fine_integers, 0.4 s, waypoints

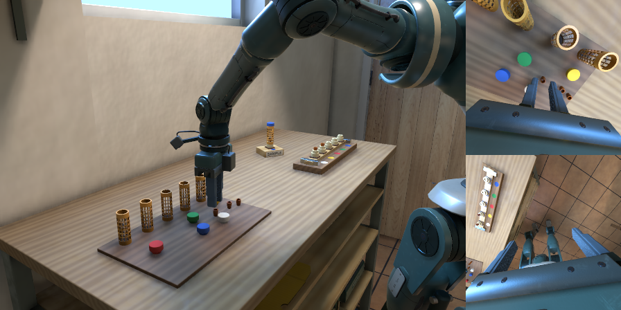R 399 -120 377, 0 0 -100, 0 -100 0, 110. L 81 615 51, 2 0 -100, 90 -43 1, 23. Base. Camera -690 648 392, 95 -9 -29, -10 -100 0
39887,-12044,37692,-31402,36,-12,11000,8127,61547,5107,26509,16729,210,2312,0,0,0

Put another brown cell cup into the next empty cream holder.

39908,-12057,37669,-31404,34,-9,11000,8169,61433,2758,26584,16745,193,2312,-14,-3,1
